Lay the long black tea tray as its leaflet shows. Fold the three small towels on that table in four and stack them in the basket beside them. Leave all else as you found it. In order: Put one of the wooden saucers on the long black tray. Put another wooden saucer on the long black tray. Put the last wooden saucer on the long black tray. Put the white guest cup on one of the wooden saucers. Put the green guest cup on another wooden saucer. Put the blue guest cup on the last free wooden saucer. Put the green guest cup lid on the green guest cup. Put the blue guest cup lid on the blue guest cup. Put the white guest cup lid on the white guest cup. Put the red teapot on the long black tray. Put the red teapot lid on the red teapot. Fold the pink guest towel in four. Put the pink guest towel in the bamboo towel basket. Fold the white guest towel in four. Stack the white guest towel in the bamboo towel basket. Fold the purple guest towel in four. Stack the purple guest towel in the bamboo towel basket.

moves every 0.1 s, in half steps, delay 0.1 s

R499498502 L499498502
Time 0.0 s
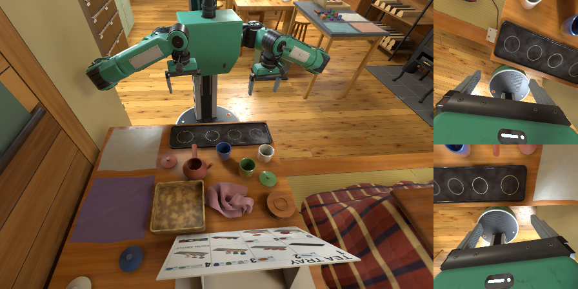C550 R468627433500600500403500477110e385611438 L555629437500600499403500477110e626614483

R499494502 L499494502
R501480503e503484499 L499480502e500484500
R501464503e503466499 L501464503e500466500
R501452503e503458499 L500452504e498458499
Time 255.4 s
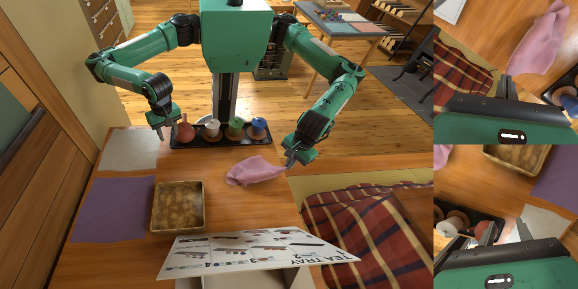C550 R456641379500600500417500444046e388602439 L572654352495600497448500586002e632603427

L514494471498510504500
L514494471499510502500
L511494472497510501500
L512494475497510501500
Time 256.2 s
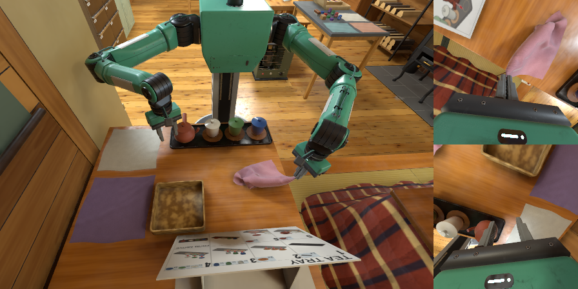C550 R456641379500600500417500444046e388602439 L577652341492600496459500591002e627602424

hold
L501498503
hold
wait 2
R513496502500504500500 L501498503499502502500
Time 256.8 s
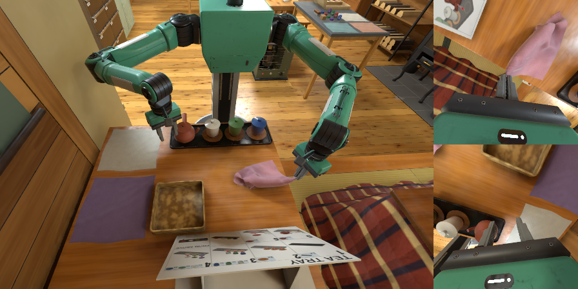C550 R456641379500600500417500444046e388602439 L577652341492600496459501591002e627602424

R529496501500508500497 L502498501501504503500
R554496500500516500500 L502500501500506504500
R574494499500524500500 L502500501499508506500
R588492498500526500500 L504500502499508506500
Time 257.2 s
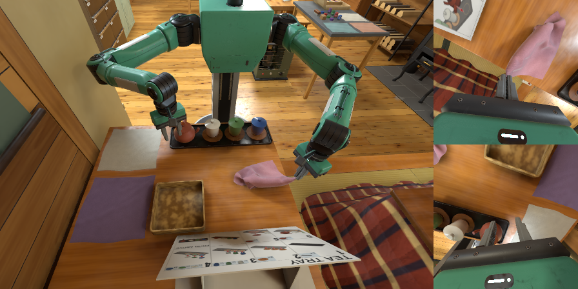C550 R464641378500600500412500452043e394603433 L577652341490599496462500593002e628603425

R591492500500528500500 L502498501499508506500
R591494500500528500500e562488450 L502500501498508508500
R590494498498528499500e558474455 L502500501498510508500
R589496497498528499500 L501500503499510506500
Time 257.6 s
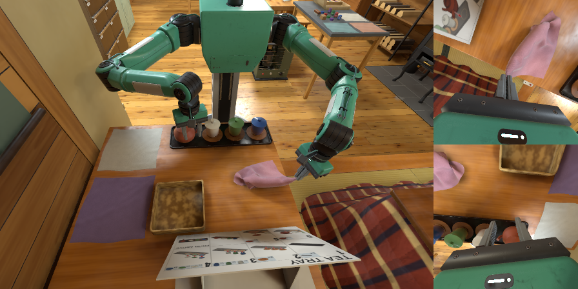C550 R484640378500600500404500471043e407600423 L577653341484599496468499595002e629604426

R588500498500528500500 L500498500499508506500
R586502498500526500500 L500498500498508508500
R581502498498524499500 L502498501498510508500
R574504499498522499500 L501498503499510506500
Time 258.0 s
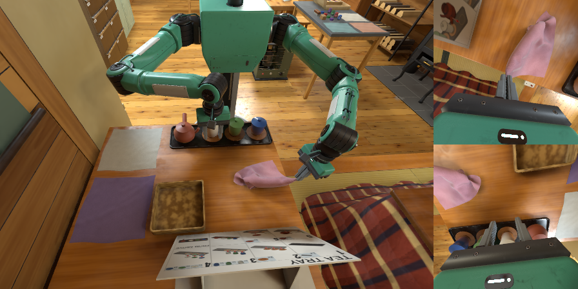C550 R503640377500600500400500491043e422600415 L577653340479598497475498597002e630605426

R569506500500522500500 L499498502499508506500
R565508499500520500500 L500500500499508506500
R565510499500520500500 L502500501498508508500
R565510499498520499500 L499498502498510508500e496500498
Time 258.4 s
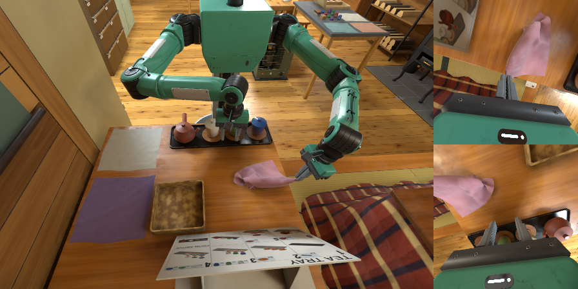C550 R518642376500600500400500508043e435601410 L578653340474596498482497598002e630606427

R565512499498520499500 L501498503499510506500
R563512498500520500500 L499498502499508506500
R563514498500520500500 L499500502499508506500
R564512496498520499500 L500498500499510506500
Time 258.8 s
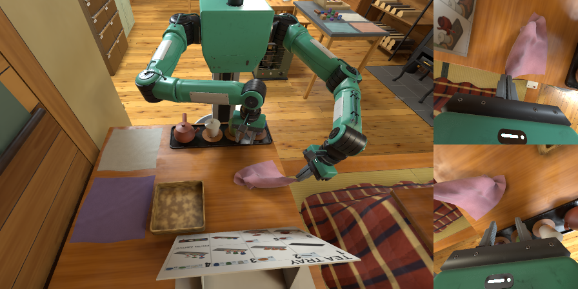C550 R532645375500600501403500523043e449602407 L578653340468595499488497599002e630606427

R564512496498520499500 L500498500498510508500
R563512498498518499500 L499498502498508508500
R563514500498518499500 L501498503499508506500
R561518499498520499500 L499498502499508506500
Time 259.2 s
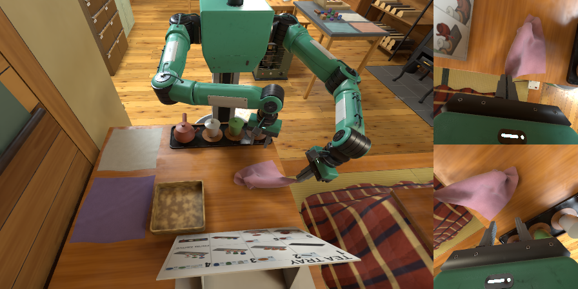C550 R547648374500600500407500537043e463603407 L578653340463593500495498600002e630608427

R557524497500520500500 L499498502499510506500
R546528498500514500500 L499498502499510506500
R531530500498508499500 L499498502499508506500
R522534500 L497498501498508508500
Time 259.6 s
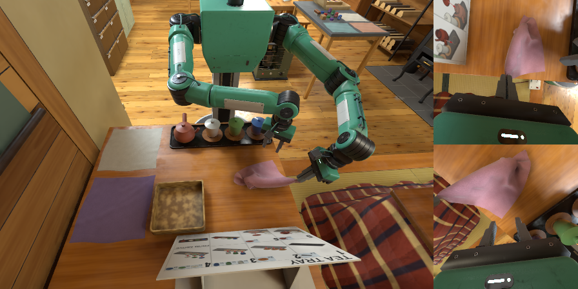C550 R559654374499600500413499549043e474605408 L578654339459591503502498600002e629609427

R518536500498502499500 L497498501498508508500
R515534501500502500500 L499500502497508505500
R512528499500502500500 L499498502498508504500
R506518501
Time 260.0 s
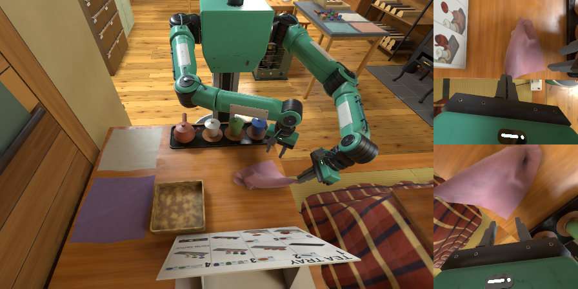C550 R563662373499600500414499550043e478609409 L578654339454589504509500600002e629610427

R502510501498502499500 L498496504499502502500
R499504502 L498496504499502502500
R499500502
R499498502
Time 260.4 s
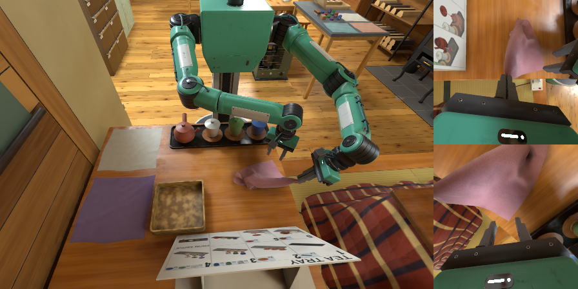C550 R564665373500600500414500551043e478610409 L578654339453588505511500599002e629610427

hold
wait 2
R496496503 L496498503
R495496502 L495498502
hold
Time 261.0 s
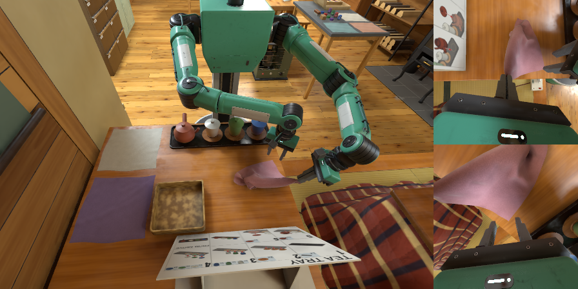C550 R563665373500600500414500551043e478609409 L578654339453588505511500599002e629610427

hold
L498496504
hold
hold
hold
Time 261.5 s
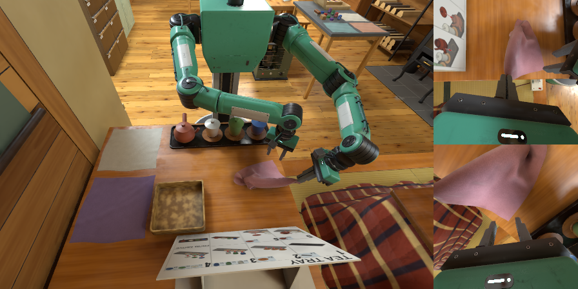C550 R563665373500600500414500551043e478609409 L578654339453588505511500599002e629610427

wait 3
R499504502
R498512504501500498497
R496520503
R496526503500498500500
R498530504
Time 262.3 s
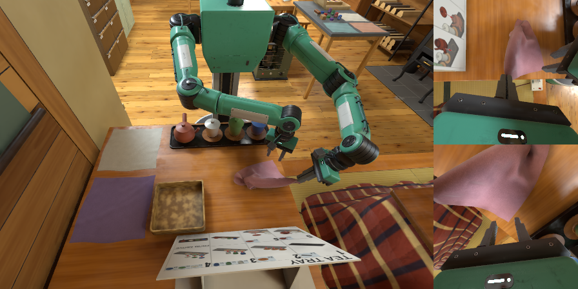C550 R563668373500600500414500551040e478612410 L578654339453588505511500599002e629610427

R498528504e508524506
R499528502
R498528504501498498500
R498522504
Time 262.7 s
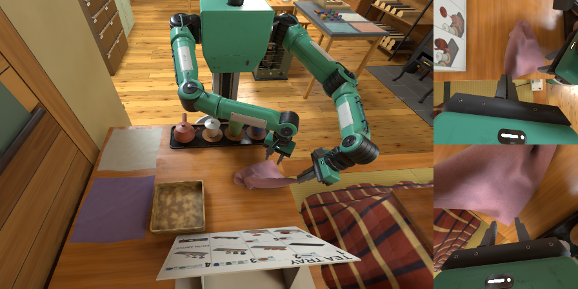C550 R563675374500600500414500550040e479616411 L578654339453588505511500599002e629610427

R497514501
R499506502
hold
hold
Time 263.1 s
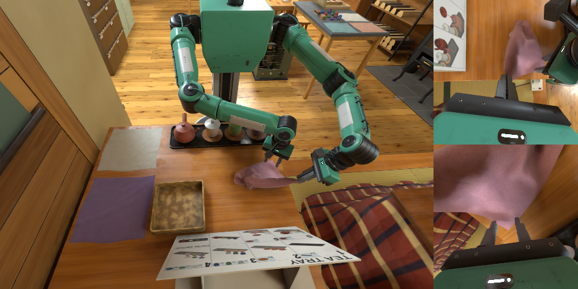C550 R563678374500600500413500550040e479617411 L578654339453588505511500599002e629610427

hold
R497500501
R496502503
R496504503
hold
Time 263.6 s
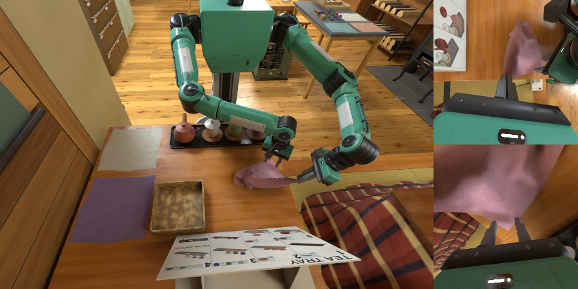C550 R563679374501600500413500550040e478617411 L578654339453588505511500599002e629610427

R497502501
hold
R499502502
hold
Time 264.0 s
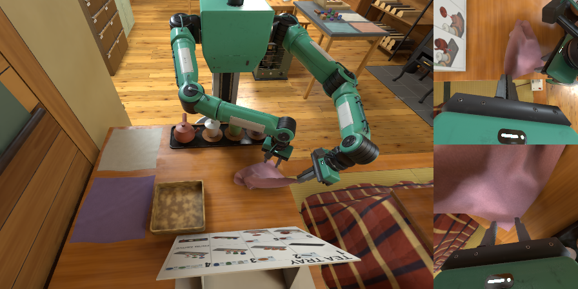C550 R563680374501600500413500550040e479618411 L578654339453588505511500599002e629610427

R499502502
hold
R496502503
hold
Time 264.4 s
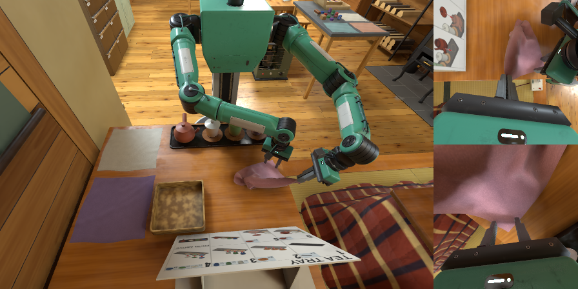C550 R563680374501600500413500550040e479618411 L578654339453588505511500599002e629610427

R497502501
hold
R499500502
R499500502
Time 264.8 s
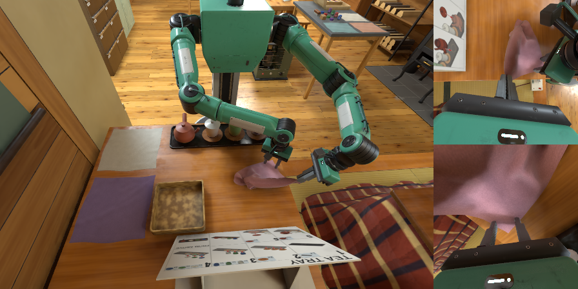C550 R563681374500600501413500550040e479618412 L578654339453588505511500599002e629610427

R499502502
R499502502
R498502504
hold
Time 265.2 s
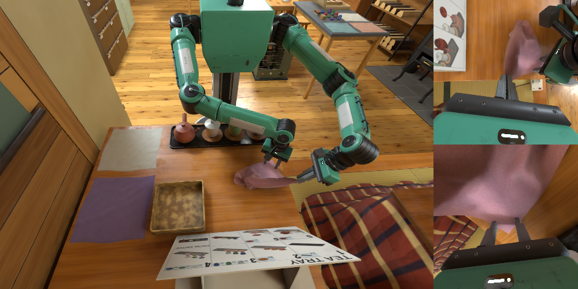C550 R563682374500600500413500550040e479619412 L578654339453588505511500599002e629610427

R497502501
R497504501
R497498501
hold
hold
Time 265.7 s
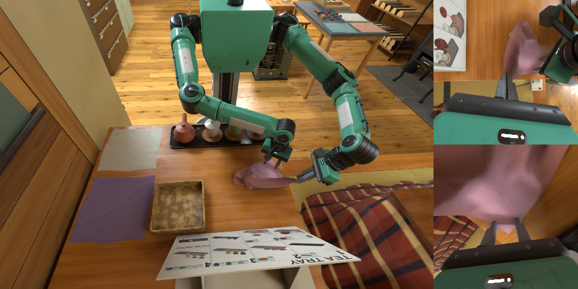C550 R563682374501600500413500550040e479619412 L578654339453588505511500599002e629610427

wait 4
R498500504
R499502502
R497504501
hold
hold
R499504502500500500492
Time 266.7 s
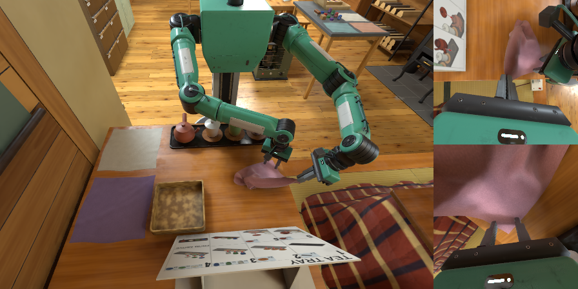C550 R563682374501600500413500550040e479619412 L578654339453588505511500599002e629610427

hold
hold
R496504503
hold
hold
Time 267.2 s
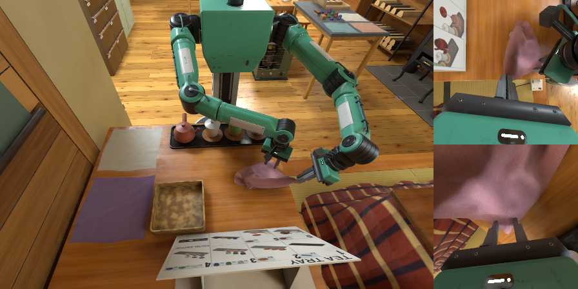C550 R563682374501600500413501550032e479619412 L578654339453588505511500599002e629610426

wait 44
R496506503500500500492
hold
R497504501
hold
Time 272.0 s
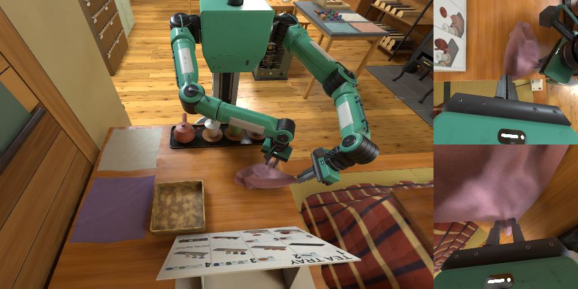C550 R563682374501600500413501550024e479619412 L578654339453588505511500599002e629610426

hold
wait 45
R499504502500500500491
hold
hold
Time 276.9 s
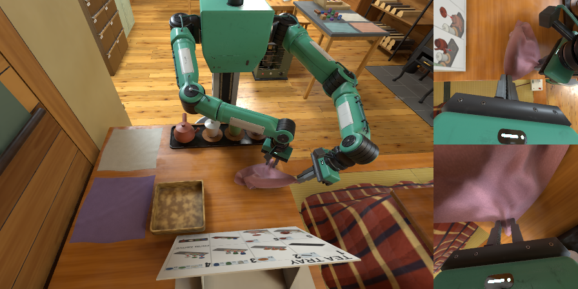C550 R563682374500600500413500550015e479619412 L578654339453588505511500599002e629610426

R496504503
R496504503500500500494
hold
R499504502500500500497
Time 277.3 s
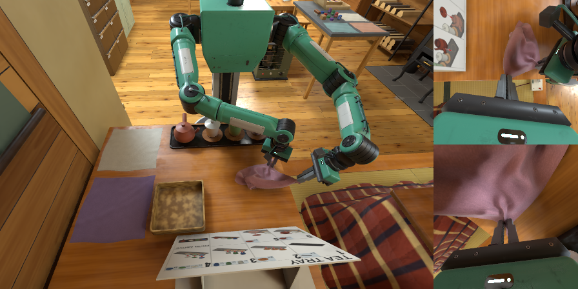C550 R563682374500600500413500549009e479619412 L578654339453588505511500599002e629610426

hold
R497504501500500500506
hold
hold
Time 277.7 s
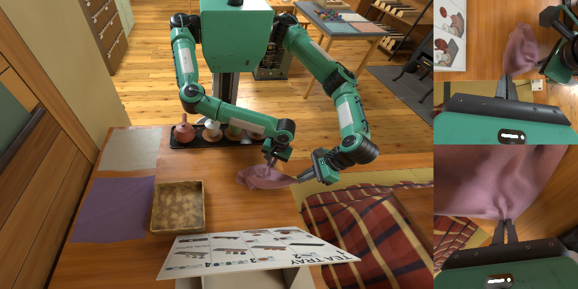C550 R563682374500600500413500549008e479619412 L578654339453588505511500599002e629610426

hold
R498504504500500500495
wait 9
R496498503 L499494502
R493490505499498502500 L497490501500498500500
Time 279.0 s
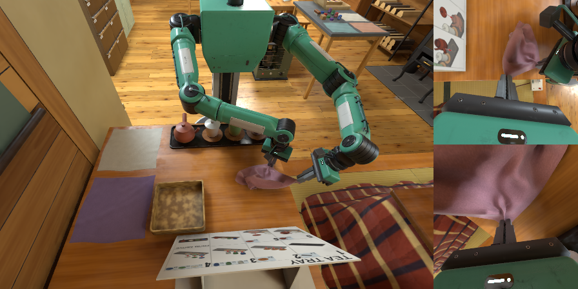C550 R563682374500600500413500549002e479619412 L578654339453588505511500599002e629610426

R491474509497494501500 L497484501499494497500
R488456512496492503500 L497478501499492497500
R482444514496490503500 L497472501499490497500
R481440515495488502500 L497470501500488496500
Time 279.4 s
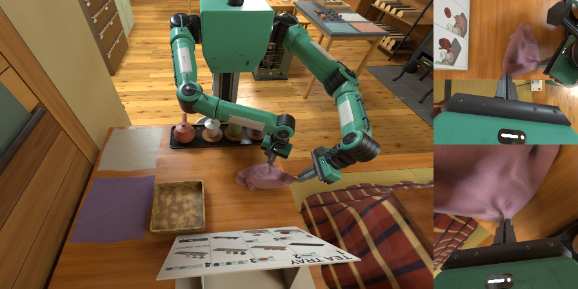C550 R561675375499600498411500545002e475614410 L578650339454589502506500600002e630608427

R478438514494488504500 L496470503500486496500
R477438511496486505500 L496468505500486496500
R475438510496484503500 L496468507500486496500
R475438510495484502500 L496468509500486496500
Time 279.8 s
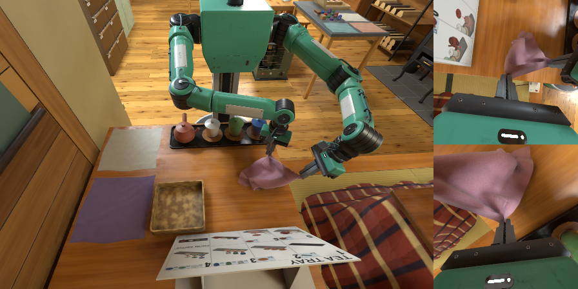C550 R557662377497600493407500536002e469607408 L578644339457590498496500600002e633605428

R471440510495484502500 L495468511500486496500
R470440507496482503500 L494466513501484494500
R466442506496480503500 L492466516501482494500
R464444505496478500500 L491464518501480494500e512478503
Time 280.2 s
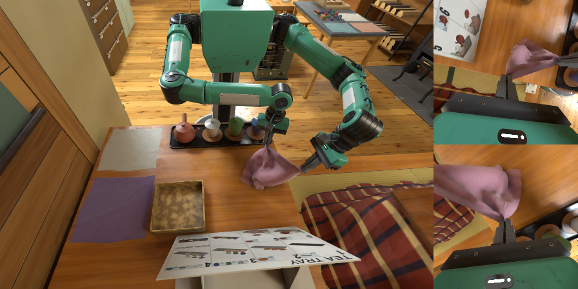C550 R551649379497599489403500524002e462600406 L577637341461592493484500599002e636602429

R461446503496476500500 L492464521503480495500
R459448502497474501500 L489464523503480495500
R460452500497474501500 L490466524501480494500
R458456499496474500500 L489466526501480494500
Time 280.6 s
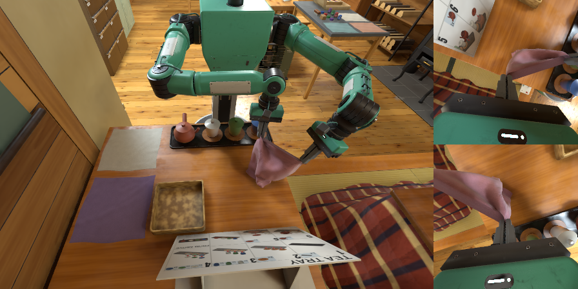C550 R543638379499599485400500505002e452594406 L575630346466594489469500595002e639598430

R457458497496474500500 L489468528503480495500
R457460497497474501500 L488470530503480495500
R458464495498476499500 L487474531503480495500
R460466491498476499500 L486474533503480495500
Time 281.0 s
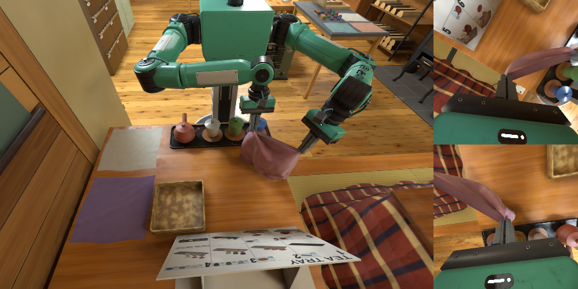C550 R534629378503598483401500485002e442590408 L572624351472595486454500589002e641595432

R458468490498474499500 L485474535503482495500
R458470490497474501500 L485476535503482495500
R461472490497474501500 L482478536504482495500
R462474486500474500500 L481478538504482495500
